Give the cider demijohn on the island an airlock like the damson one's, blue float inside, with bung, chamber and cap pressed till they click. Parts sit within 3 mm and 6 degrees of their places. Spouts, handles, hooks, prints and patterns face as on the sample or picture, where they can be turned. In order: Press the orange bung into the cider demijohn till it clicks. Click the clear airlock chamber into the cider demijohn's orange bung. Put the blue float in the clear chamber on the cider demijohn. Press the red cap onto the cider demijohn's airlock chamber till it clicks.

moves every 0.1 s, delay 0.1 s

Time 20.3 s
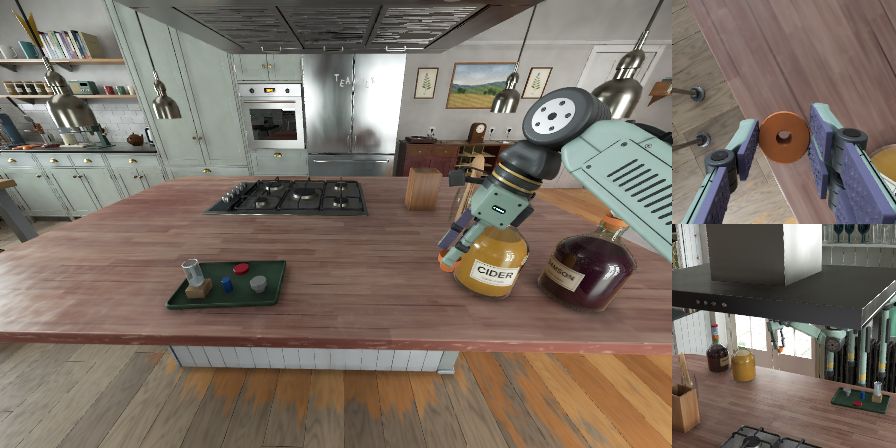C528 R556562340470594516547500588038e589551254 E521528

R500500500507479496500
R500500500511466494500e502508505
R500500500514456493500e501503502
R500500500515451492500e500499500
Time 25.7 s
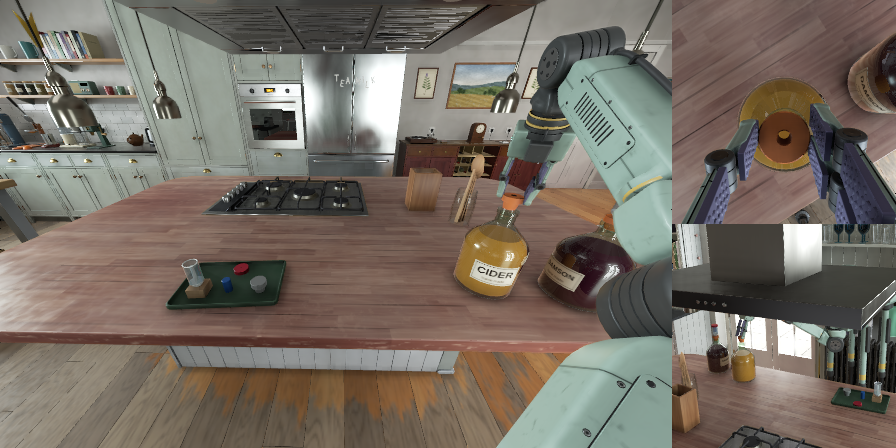C528 R601542370519594529583500445038e573536280 E521528

R500510500
R500511500
R500510500
hold
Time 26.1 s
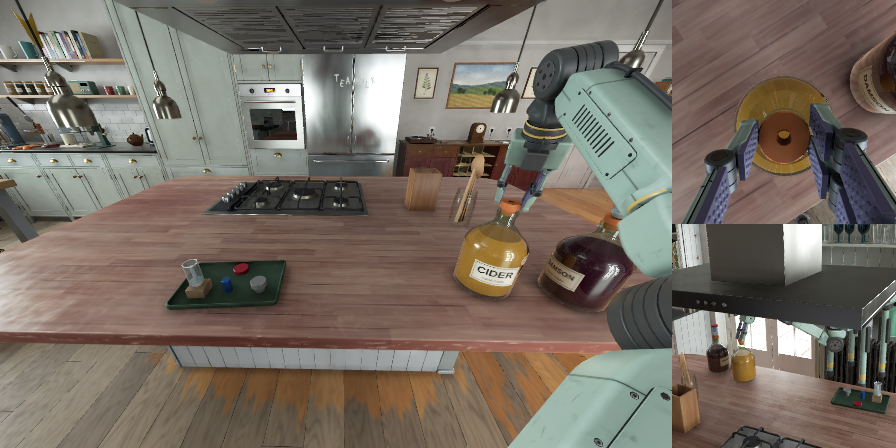C528 R601547370519594529583500445038e576539278 E521528

hold
R499503500
hold
R499503500499500500510
R499502500499500500508
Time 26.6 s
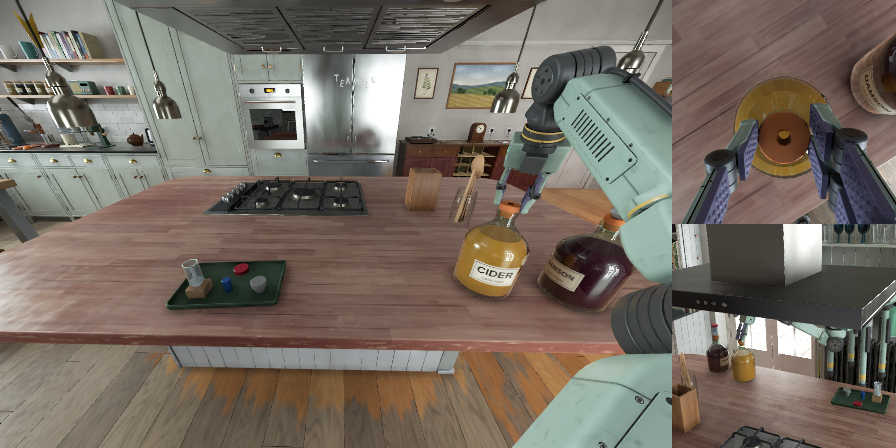C528 R601547370519594529583500445038e576539278 E521528

R500500500
hold
R500497500
R499493500
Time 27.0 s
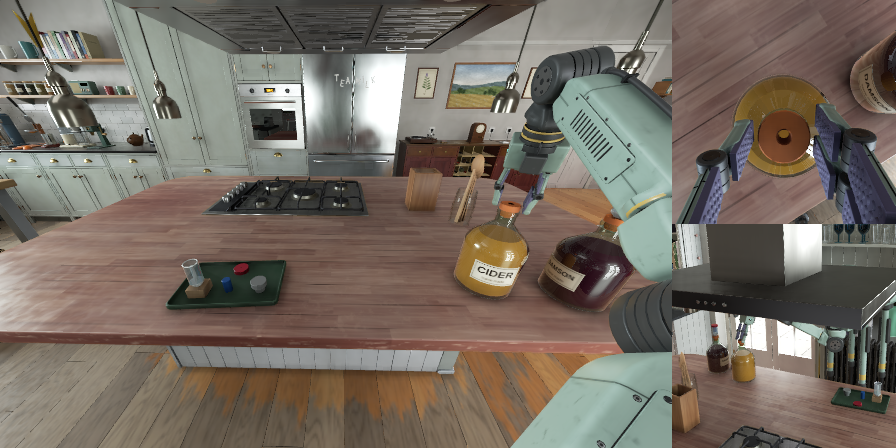C528 R601547370519594528583499445046e576539278 E521528

R499489500
R500488501
R502490503500500500460
R503495505500500500460
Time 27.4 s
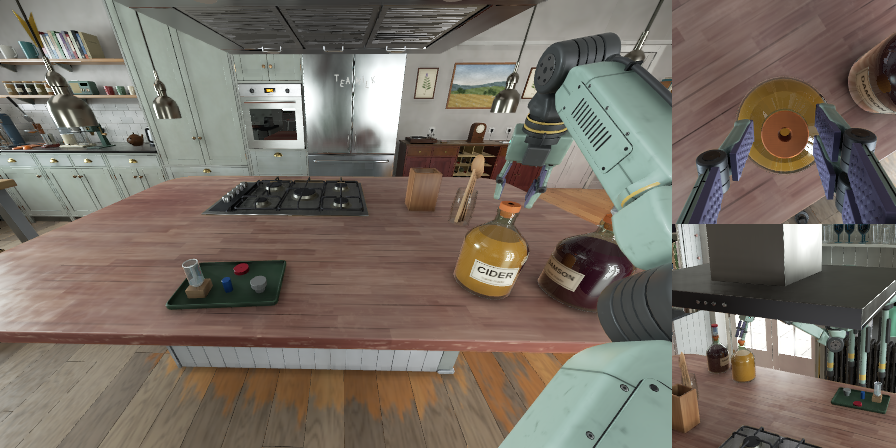C528 R601543370519594528583500445046e574537280 E521528

R503498505500500500460
R503500506500500500460
R503500506500500500465
R502501505
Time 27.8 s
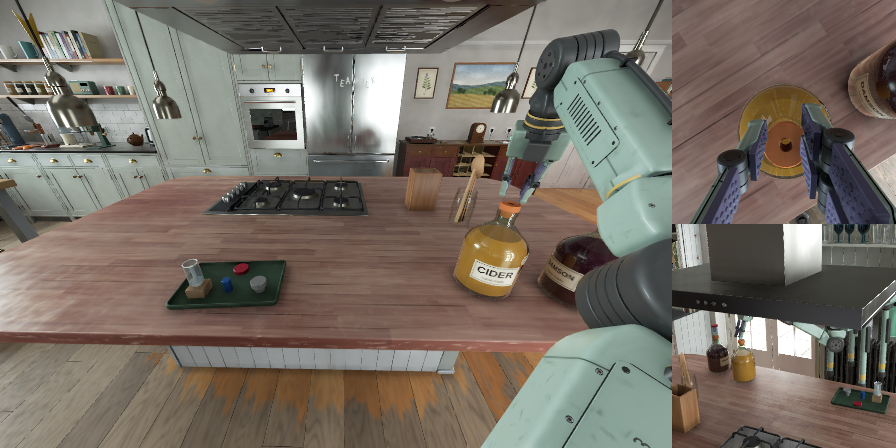C528 R602542373519594528583500445022e571536284 E521528

R501501503
R501502501
R501504501
R501507501
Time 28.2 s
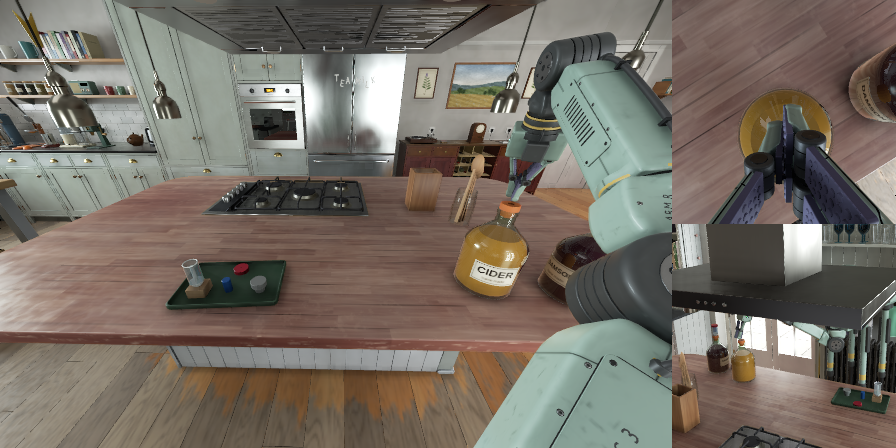C528 R603543374519594528583500445000e570537285 E521528

R501509501
R502511501e506503493
R502514502e506505494
R504519503
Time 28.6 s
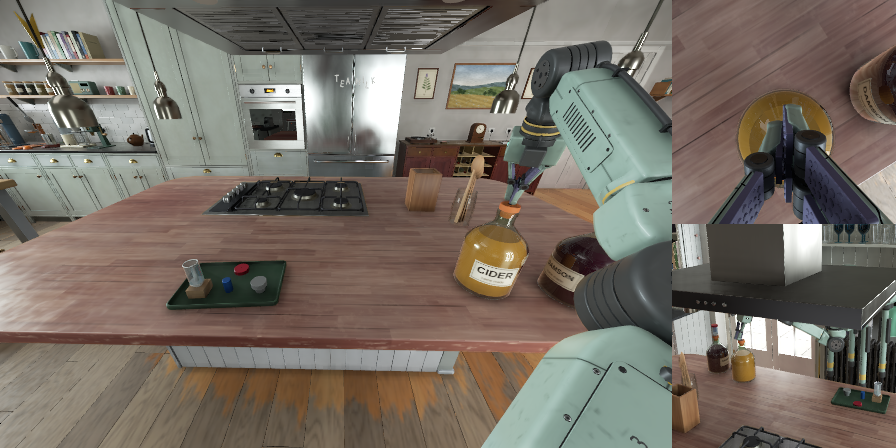C528 R603545374520594529583500445000e572538284 E521528

R505523504
R504519503
R503515502
R503514502
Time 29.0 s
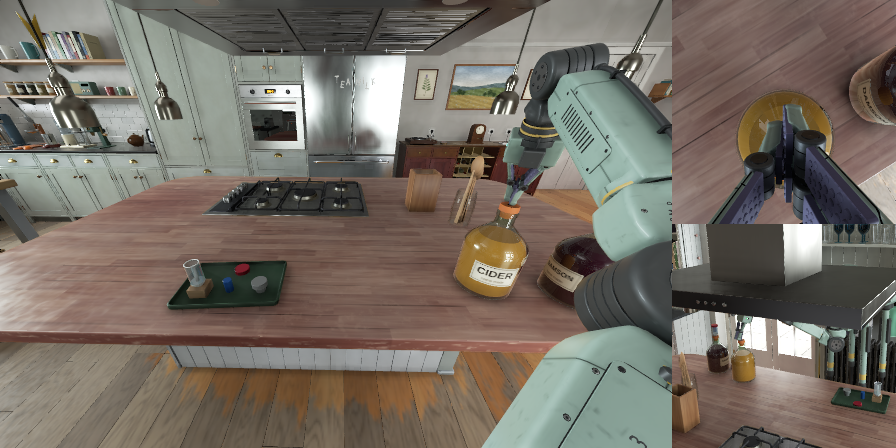C528 R603545375520594529584499445000e572538285 E521528

hold
hold
R502509501
R501504500
R500498500
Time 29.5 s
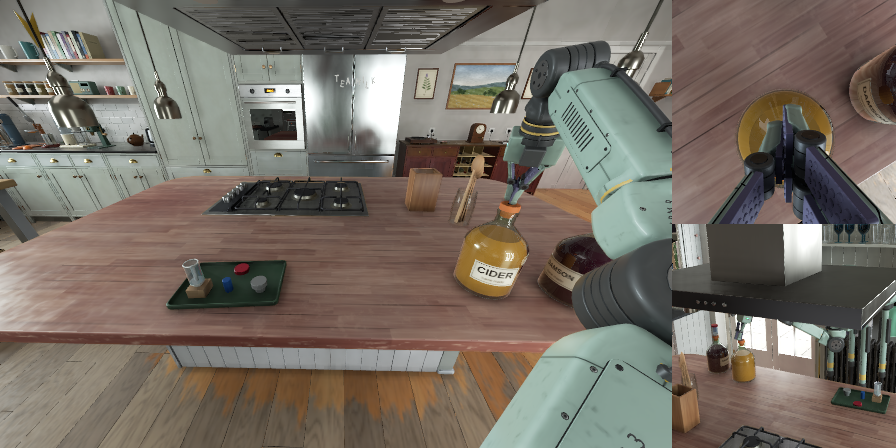C528 R603545374520594528583499445000e572538284 E521528

R498492498501500501540
R491487491501498500540
R481487483501496500540
R465491479500494500540e512495472
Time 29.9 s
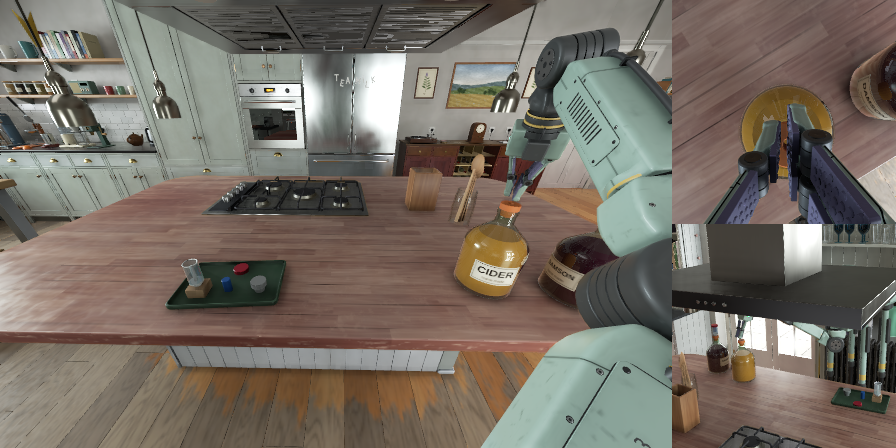C528 R600541372519594529584500446008e571536283 E521528

R454495480500492500540e511496472
R446499483500491500500e509498477
R444503487500492501500e507501485
R442506490500491501500e505501492
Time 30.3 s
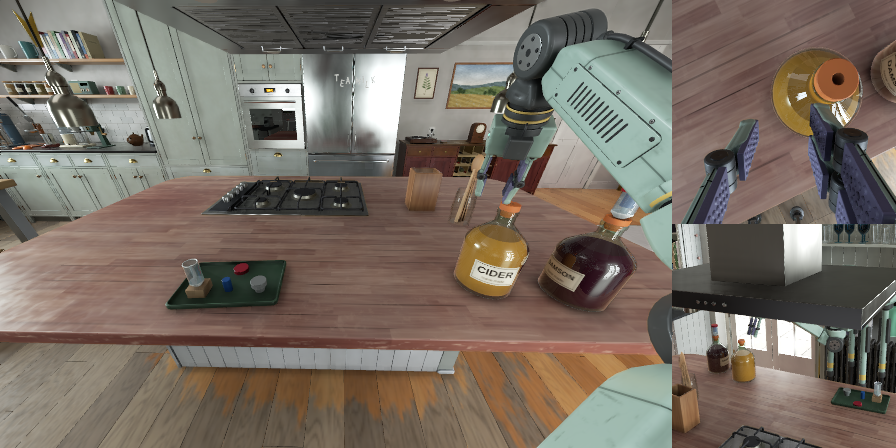C528 R581539364516593532590499456043e576535272 E521528

R442507492499491501500e502501497
R442508494499491501500e500501502
R442509495500491501500e498500505
R441510496500491501500e497501508
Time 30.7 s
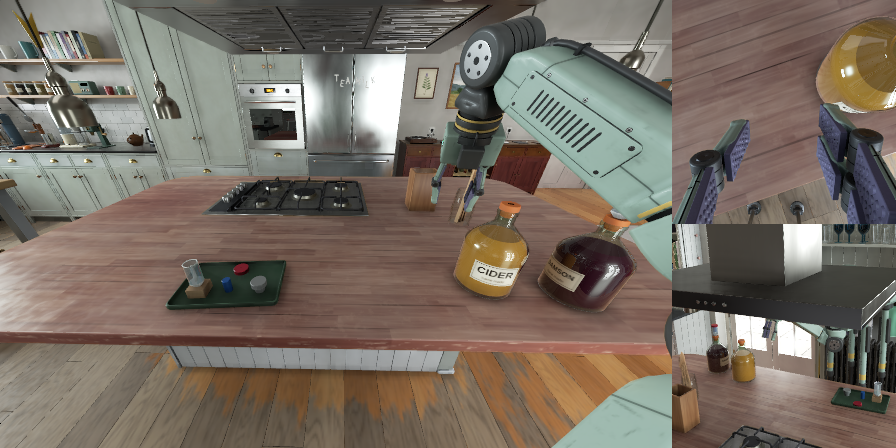C528 R558543361512594533594499467052e577535270 E521528

R441510497500491501500e495500512
R442510498500491501500e493499514
R442511498500491501500e491497516
R443512498500492501500
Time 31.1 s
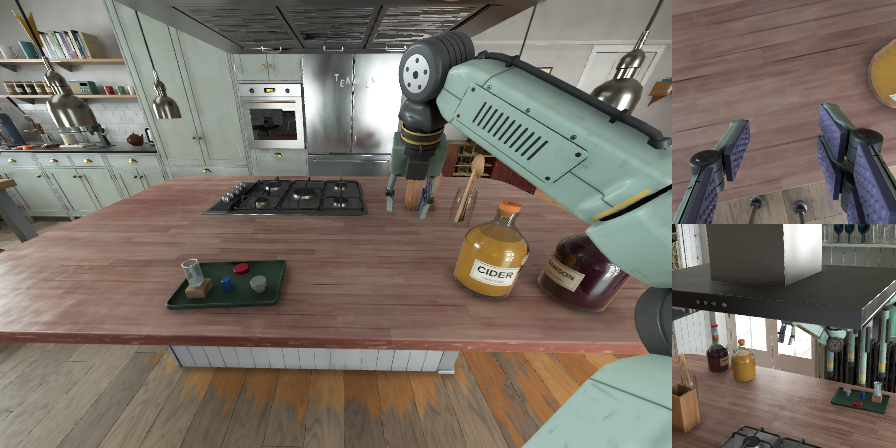C528 R534546359508593535598500479052e575535274 E521528

R444512499500492501500e490508530
R443512499500491501500
R443512500500491501500
R443512499500491500500
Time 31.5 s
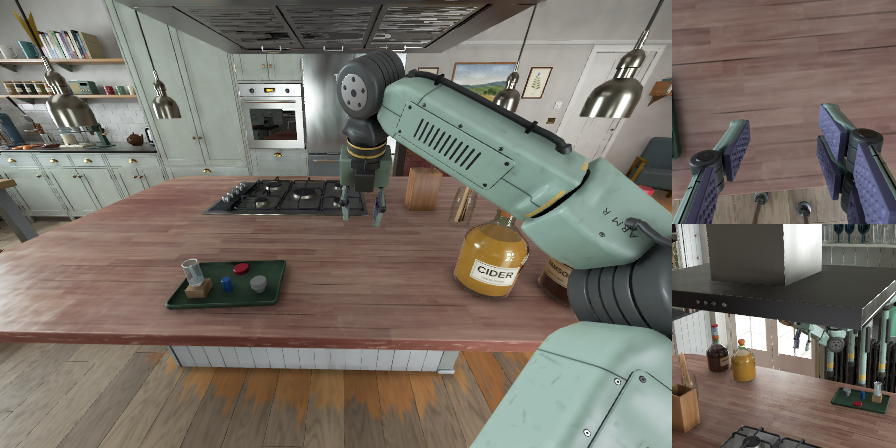C528 R510551359503593536600500490052e571536284 E521528

R443512499500491500500e478506534
R444512500500492500500e476507534
R444513500500492501500e474503530
R445512500501492501500e472500526
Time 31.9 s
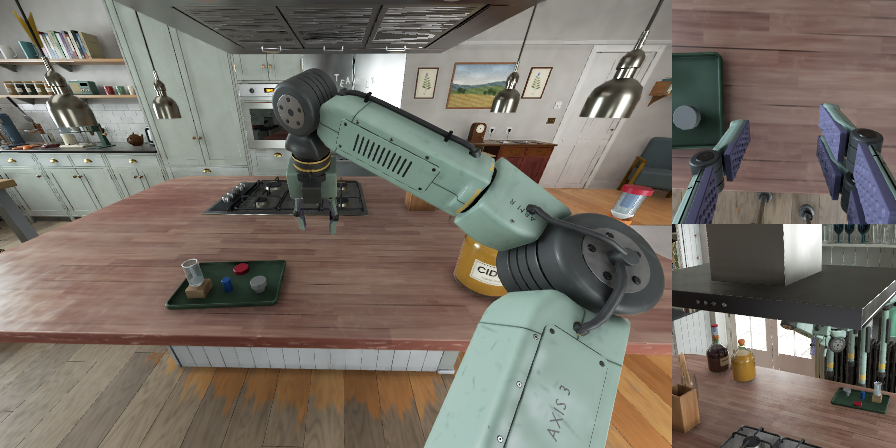C528 R486557359499593536600500503052e561538298 E521528

R444512499501491501500e468509532
R443513500501491500500e464510532
R443513501500491500500e463506527
R443512500500491500500e462501521
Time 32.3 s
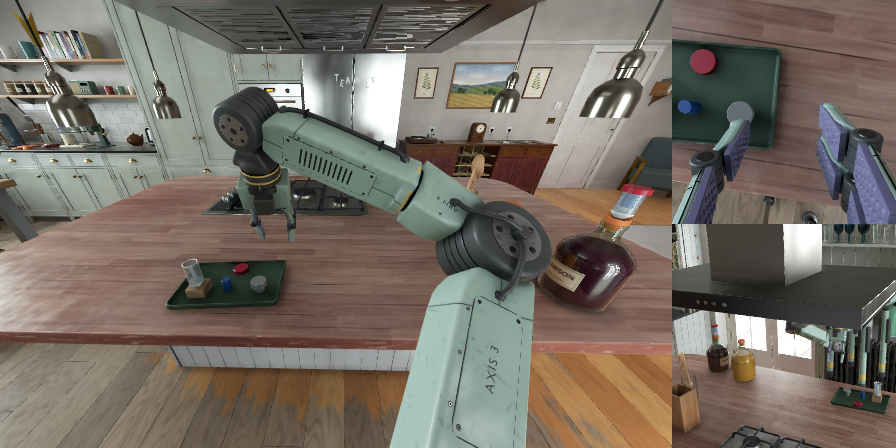C528 R463562358495593536599500515052e548540310 E521528

R444512499501491501500e460508523
R444513500501492501500e458515525
R444513501501492501500
R445513500500492500500
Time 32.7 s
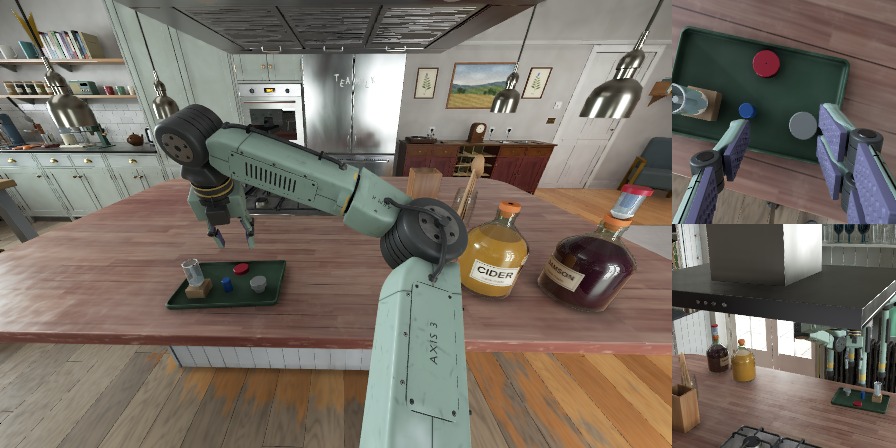C528 R439567358490593535596500527052e530543320 E521528

R445512499501491500500
R450510500501492501500e462503506
R458509500501493501500e468502503
R471506500
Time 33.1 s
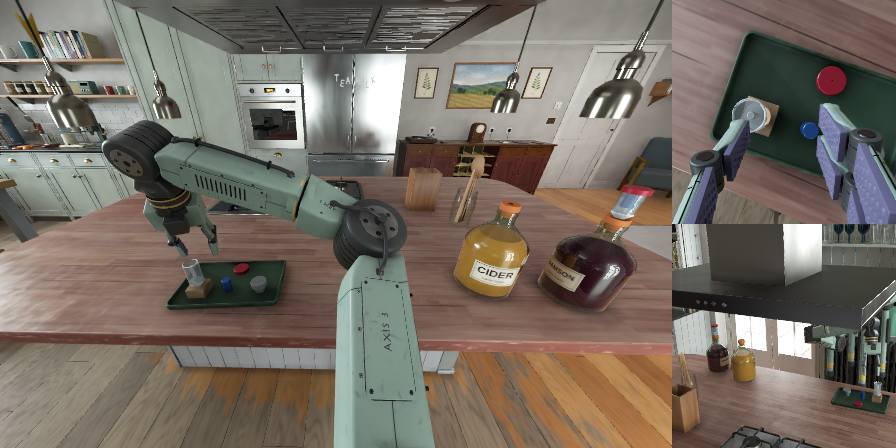C528 R418572358487593534593500538052e512545325 E521528

R482504500500497501500
R492501501
R498500501
hold
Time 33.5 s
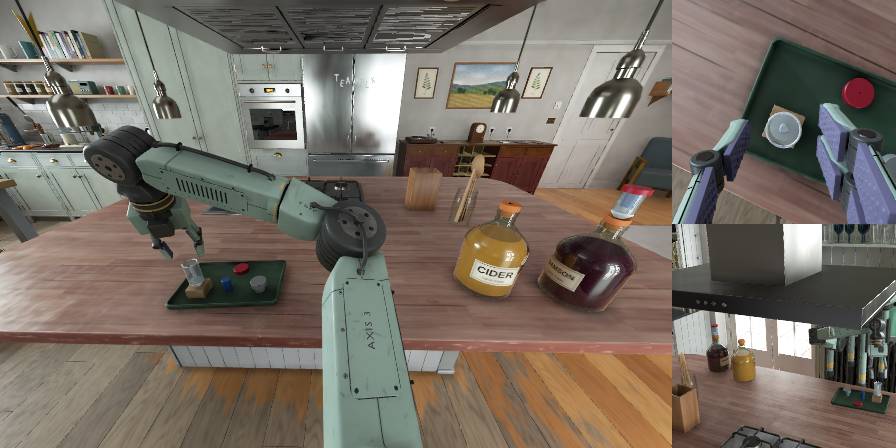C528 R411573358485593534591500541052e505546325 E521528

hold
R500504501
R499508503
R499517504
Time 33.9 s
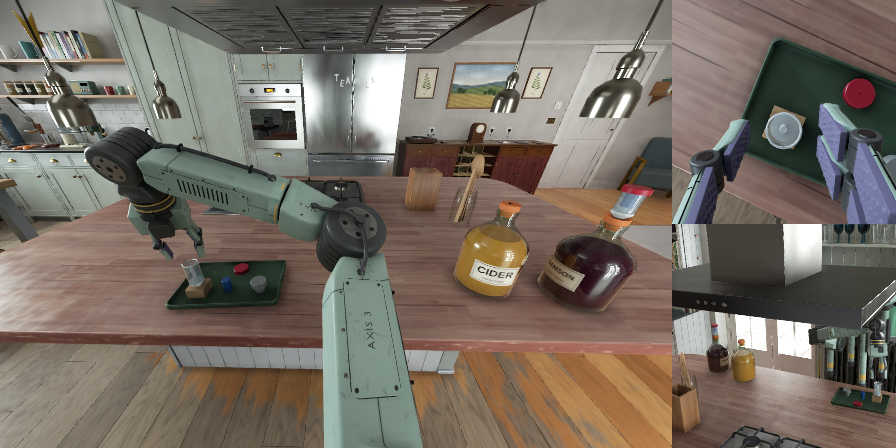C528 R411574359485593534591500541052e505546326 E521528

R498523504
R499527502e505510504
R500526501
R500522500
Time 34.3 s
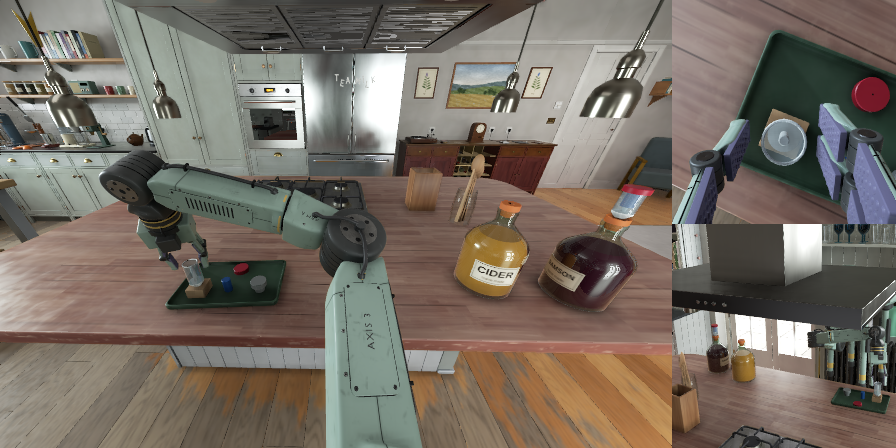C528 R410584360485593534591500541052e506550327 E521528

R500518501
R500512500
R500507500500500500460
R500504500500500500460
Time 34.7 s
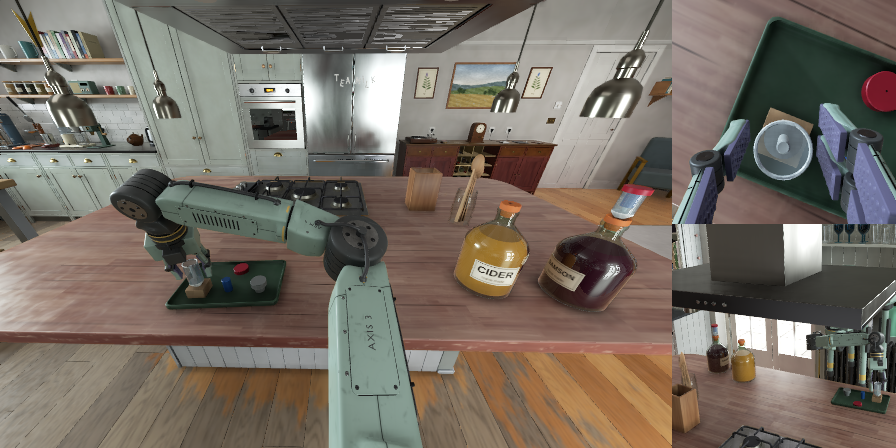C528 R410590360484593534591500541052e507554329 E521528

R500503500500500500460
R500501500500500500460
R500500500500500500463
hold
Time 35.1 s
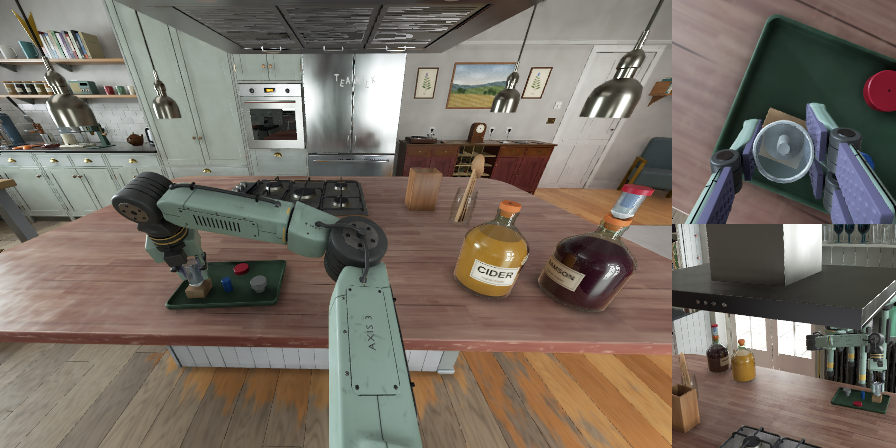C528 R410591360484593534591500541033e507555329 E521528

hold
hold
hold
R500497500
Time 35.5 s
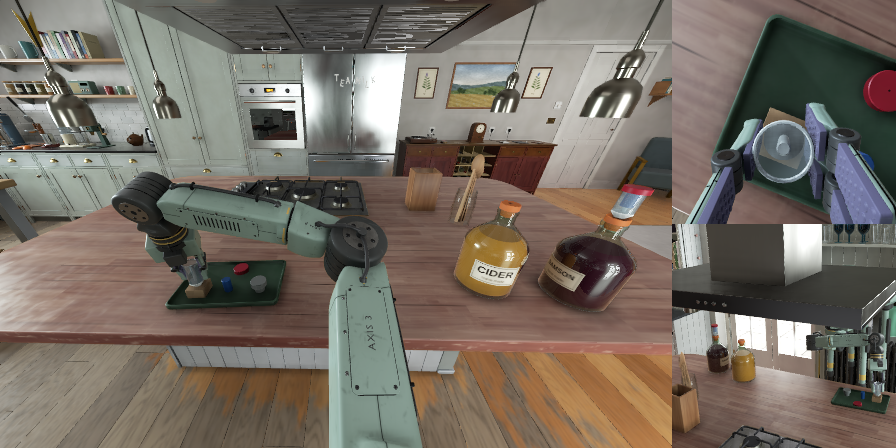C528 R410591360484593534591500541032e507555329 E521528

R500492500
R500484500
R500479500e497488496
R500478500e497487495
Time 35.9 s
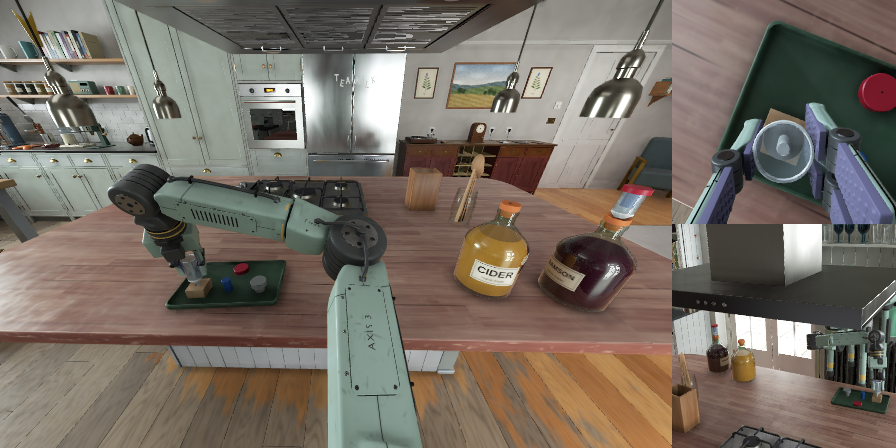C528 R410587360484593534591500541032e507553329 E521528

R500480499
R500485500
R500490500
hold
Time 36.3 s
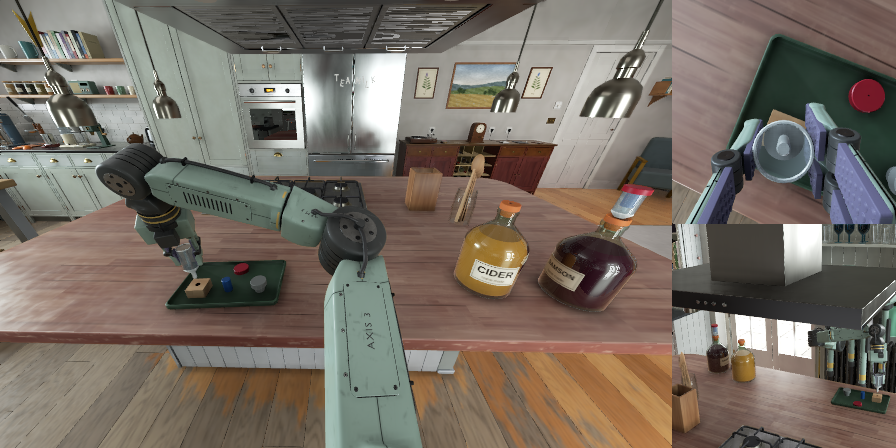C528 R410579360484593534591500541032e505549327 E521528

hold
hold
hold
R504495497500501500500
R509488493500502500500
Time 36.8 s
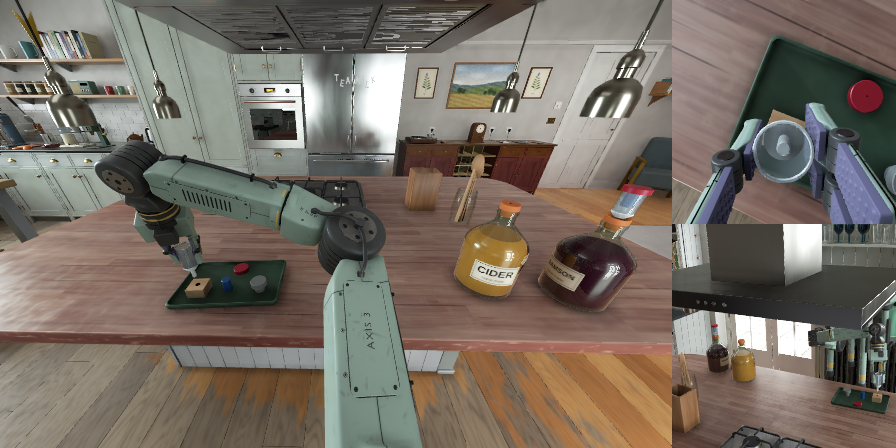C528 R410579360485593534591500541032e505549327 E521528

R521479490501505500500
R533474488501507500500e525483491
R543473489500508500500e533484490
R550475492499508500500e537487489
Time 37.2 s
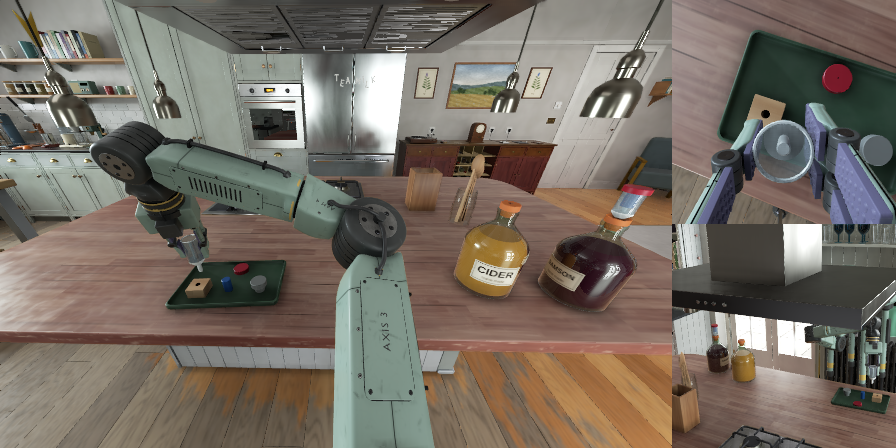C528 R420570355487592536594500534032e511545325 E521528

R553479495499509499500e540491488
R555481497500509499500e540493486
R555483499500509499500e540497486
R557485500500509500500e540498484
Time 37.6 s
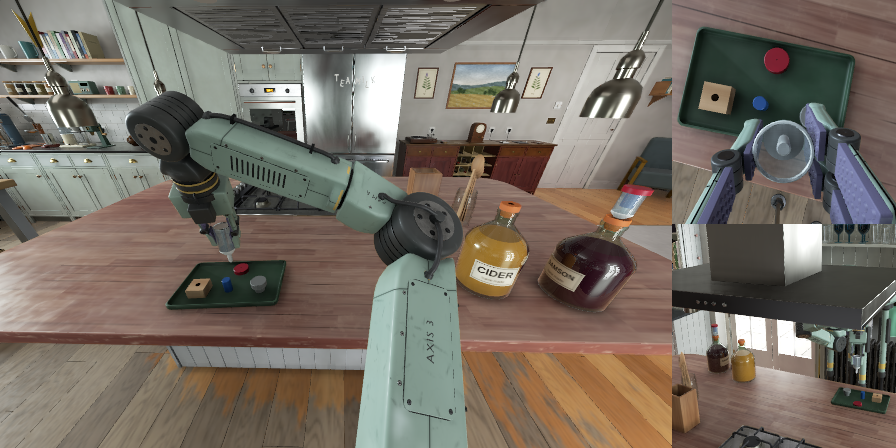C528 R442561353491592538597500522032e528540320 E521528

R556487501500509500500e539500483
R556487502499509499500e536501482
R557487503499509499500e535502481
R558488503500509499500e535503480
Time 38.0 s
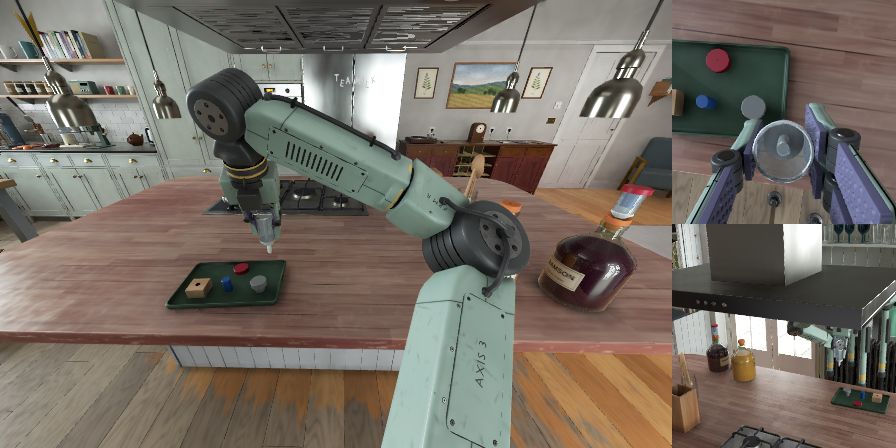C528 R466555354496592539600500510032e544540313 E521528

R558489503500509500500e533505480
R557489503500509500500e531505479
R556490504499509499500e528502477
R557490504500509499500e528493467
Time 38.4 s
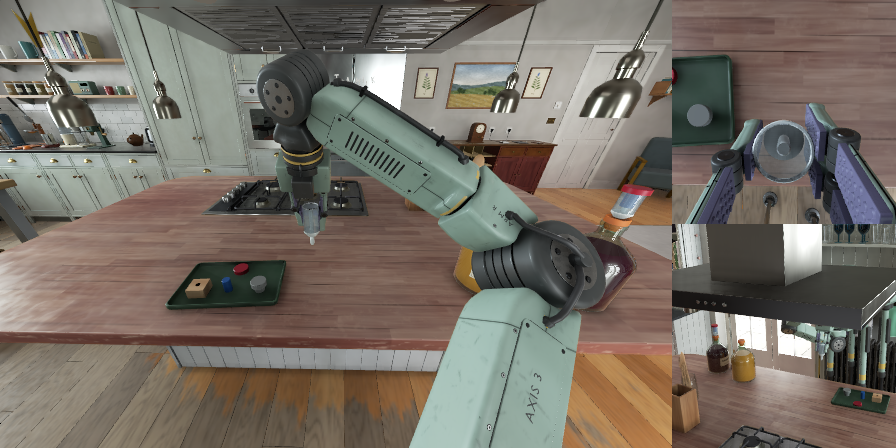C528 R489551355500592539600501497032e558543304 E521528

R558490504500509500500e527494465
R557490503500509500500e522499472
R555490504500508499500e518503479
R557490504500509499500e516497473
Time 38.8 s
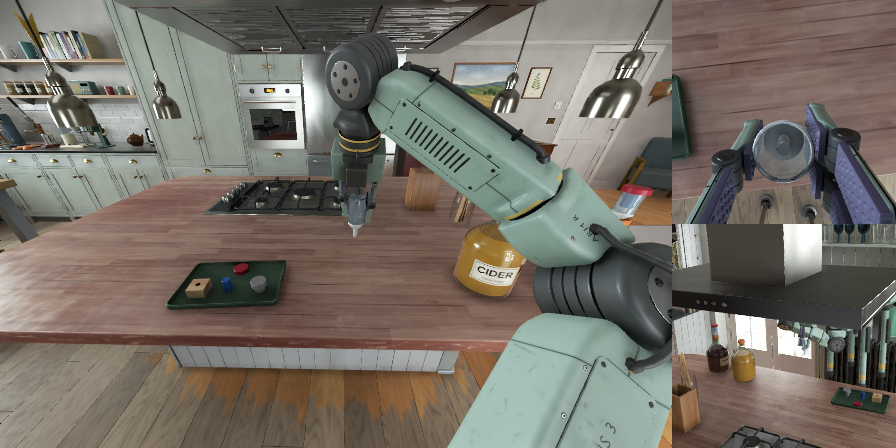C528 R513547357505592538599501485032e569542291 E521528

R557490504500509499500e514491469
R556490504500509500500e511493473
R555490504500509500500e509498481
R557490504500509500500e508501484
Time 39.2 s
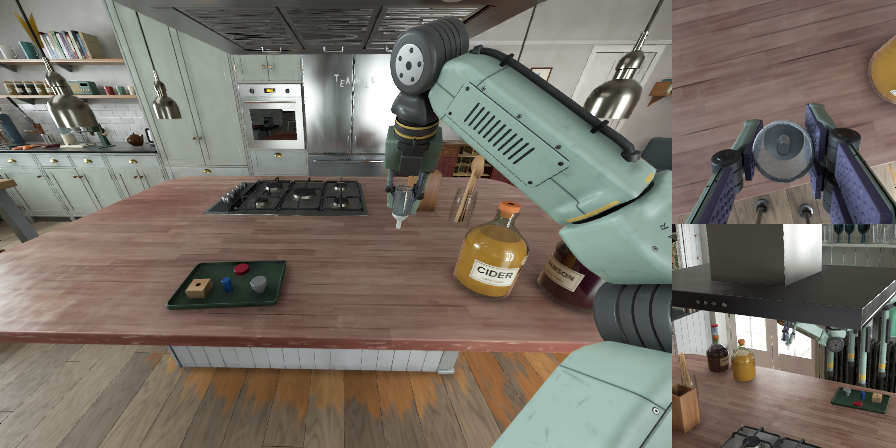C528 R537542358510592537596501472032e576540280 E521528

R557490503500508499500e506499488
R557490504500509499500e503498490
R557490504500509499500e501497492
R556489504500509499500e499495495
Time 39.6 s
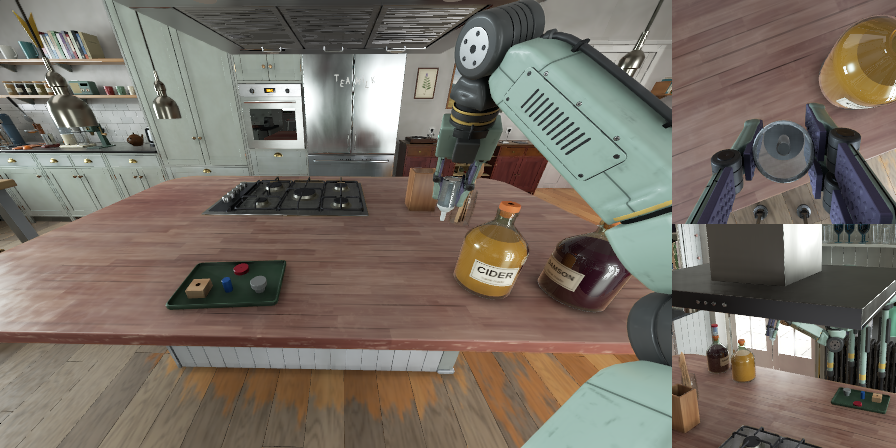C528 R561538360514593535592501460032e578540275 E521528

R556488503500509499500e497492497
R555489503500509499500
R551490503500508500500
R542492503500507500500
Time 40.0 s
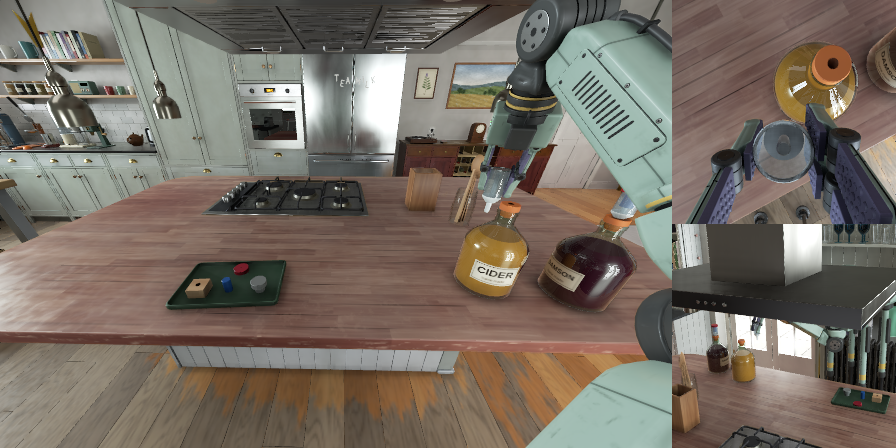C528 R584534361518593532586500449032e577537274 E521528

R529493502500505499500
R518496501
R508498501501501499500
hold
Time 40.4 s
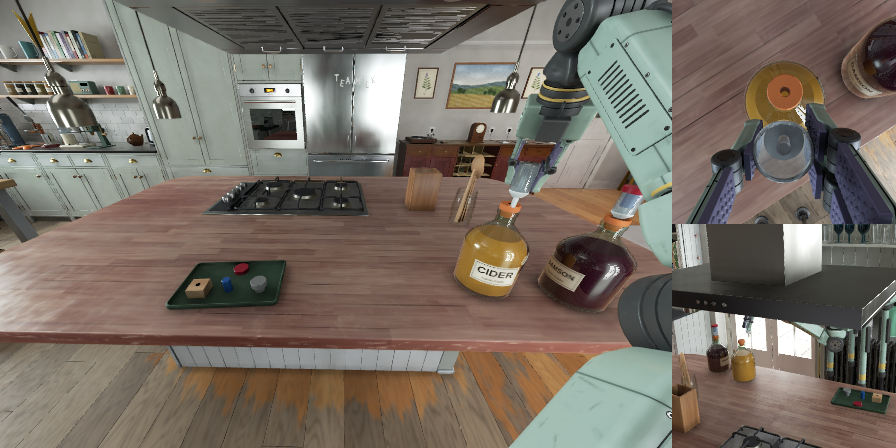C528 R595531361520593531583500444032e575536276 E521528

hold
hold
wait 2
R499500501
hold
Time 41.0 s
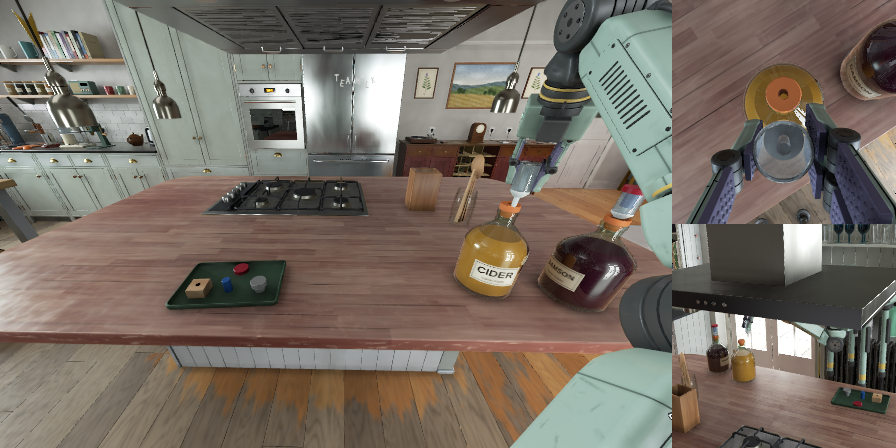C528 R595531361521593531583500444032e575536276 E521528

hold
hold
R502499504
R505499508
R509500514
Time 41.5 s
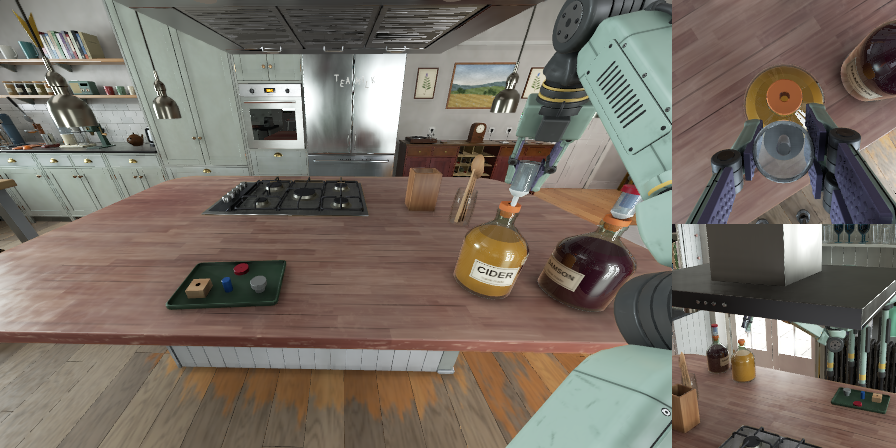C528 R596531363521593531583500444032e574536277 E521528

R513501519
R512502519
R509503514
R506505507
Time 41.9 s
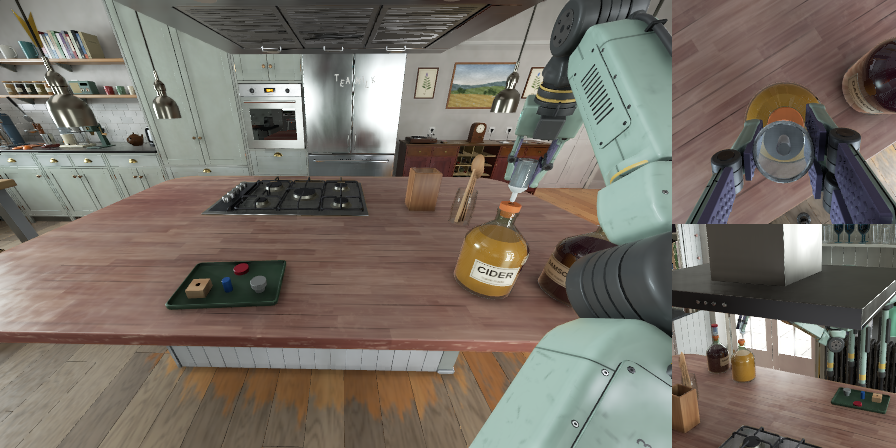C528 R600532369520593531583501444032e569534284 E521528

R502506503
R501508501
R500508500e506502494
R500510500
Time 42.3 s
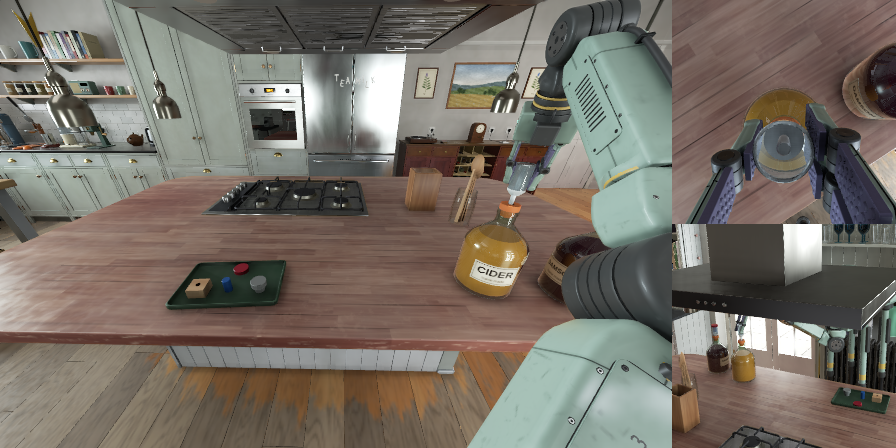C528 R601535371521593531583500444032e570536285 E521528

R500512500
R500512500
R500509500
hold
